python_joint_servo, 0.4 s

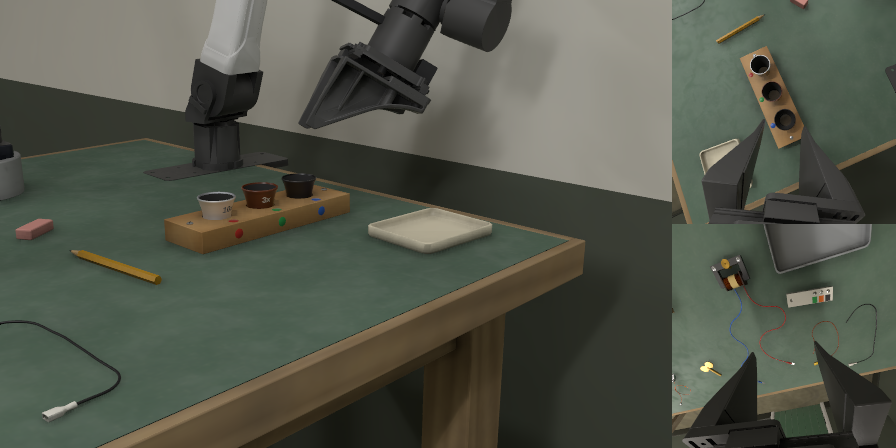R joints 0 24 74 81 90 1, 400 -296 127, 3 1 -100, 2 100 1, 75. L joints -12 17 100 79 61 41, 330 247 106, -14 -52 -84, -85 49 -16, 48. Camera 998 -303 248, -72 63 -29, 66 75 0
right.servo_j([0.004, 0.416, 1.293, 1.407, 1.563, 0.024])
right.gripper.move(0.075)
left.servo_j([-0.207, 0.299, 1.748, 1.376, 1.072, 0.722])
left.gripper.move(0.048)

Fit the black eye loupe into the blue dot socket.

left.servo_j([-0.228, 0.265, 1.733, 1.403, 1.056, 0.684])
